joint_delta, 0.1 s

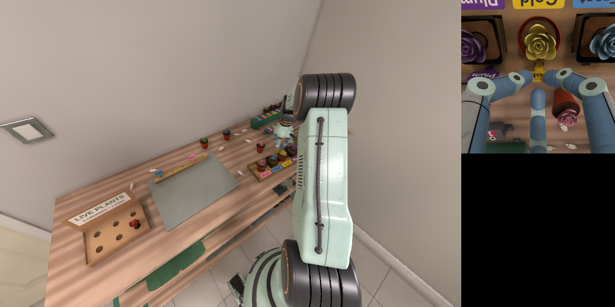R joints 43 38 82 5 54 -101, 410 -401 948, -1 -2 -100, 57 82 -2, 16, tips 0 -16 146, 13 8 146, -14 8 147. Torso joints 283. Base. Head -33 46. Camera 39 165 1535, 58 -38 -72, -55 -84 0

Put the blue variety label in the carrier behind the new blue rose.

R480466515497518520501t500500500i500500500m500500500 B500500500
